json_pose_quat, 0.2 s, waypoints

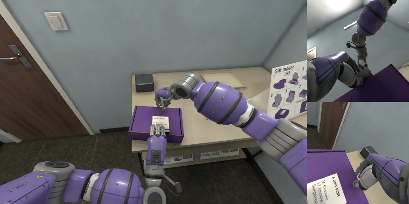R 554 3 911, 1 1 -100, 77 63 2, 15, tips 15 31 125, 21 62 126, 4 61 125, -12 61 122. L 412 2 917, 92 3 -39, -39 0 -92, 12, tips 16 -34 124, 21 -61 125, 4 -61 125, -12 -61 122. Base. Camera 148 7 1358, 70 6 -71, 9 -100 0
{"right": {"position": [0.554, 0.003, 0.911], "rotation": [0.002, 0.428, 0.904, 0.007], "gripper": 0.015, "thumb": [0.015, 0.031, 0.125], "index": [0.021, 0.062, 0.126], "middle": [0.004, 0.061, 0.125], "ring": [-0.012, 0.061, 0.122]}, "left": {"position": [0.412, 0.002, 0.917], "rotation": [0.398, -0.595, 0.583, -0.384], "gripper": 0.012, "thumb": [0.016, -0.034, 0.124], "index": [0.021, -0.061, 0.125], "middle": [0.004, -0.061, 0.125], "ring": [-0.012, -0.061, 0.122]}, "base": [0.000, 0.000, 0.000]}

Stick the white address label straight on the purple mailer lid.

{"right": {"position": [0.555, 0.002, 0.909], "rotation": [0.001, 0.428, 0.904, 0.006], "gripper": 0.017, "thumb": [0.015, 0.030, 0.125], "index": [0.021, 0.065, 0.126]}, "left": {"position": [0.414, 0.002, 0.911], "rotation": [0.398, -0.595, 0.586, -0.380], "gripper": 0.013, "thumb": [0.015, -0.030, 0.124], "index": [0.021, -0.056, 0.125], "middle": [0.004, -0.056, 0.125], "ring": [-0.012, -0.056, 0.122]}}
